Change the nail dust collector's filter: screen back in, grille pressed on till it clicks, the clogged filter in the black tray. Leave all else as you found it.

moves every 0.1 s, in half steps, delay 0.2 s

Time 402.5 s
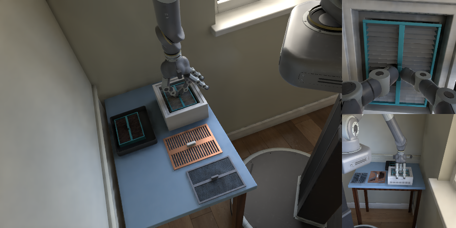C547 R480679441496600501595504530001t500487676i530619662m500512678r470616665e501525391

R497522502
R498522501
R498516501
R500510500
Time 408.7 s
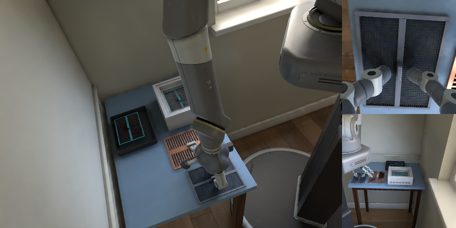C547 R507696351500600500469500595022t500476676i530624657m500522678r470622659e505529363

hold
Rt500504500m500495500r500502498
Rt500505500m500494500
Rm500494500
Rt500505500m500494500
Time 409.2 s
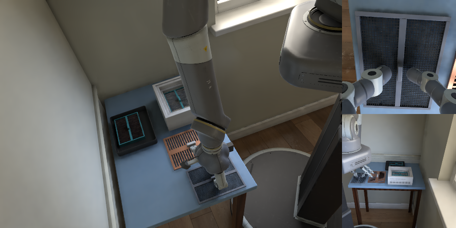C547 R507696351500600500469500595021t500477676i530624657m500521678r470622659e504529364

Rt500505500m500494500
Rt500505500m500498500
Rt500505500m500500499
Rt500505500
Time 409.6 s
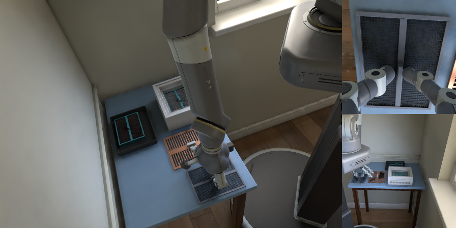C547 R507696351500600500469500595009t500482676i530624657m500514679r470621660e504529364

Rt500505500
Rt500505500
Rt500501499m500496499
Rt500503498i500495504m500490496r500500499
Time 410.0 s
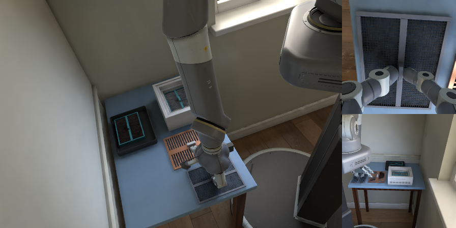C547 R507696351500600500469500595005t500487676i530624657m500516678r470621660e504529364

Rt500506497i500493506m500484494r500496503
Rt500508497i500492506r500493505
Rt500508497i500492506r500494504
Ri500492506r500497502
